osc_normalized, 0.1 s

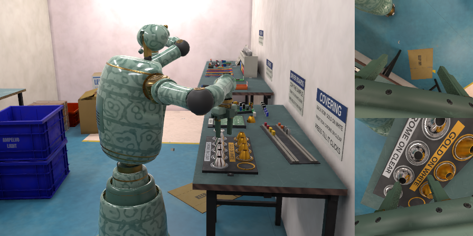R 347 -342 111, -1 0 -100, 95 33 -1, 57. L 288 543 273, 0 0 -100, 0 100 0, 110. Base. Camera -298 -1612 564, 31 91 -26, 94 -33 -2

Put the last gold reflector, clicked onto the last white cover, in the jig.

[0.000, 0.000, 0.000, 0.000, 0.000, 0.000, -0.04, 0.000, 0.000, 0.000, 0.000, 0.000, 0.000, -1.00, 0.068, 0.059, 0.000]
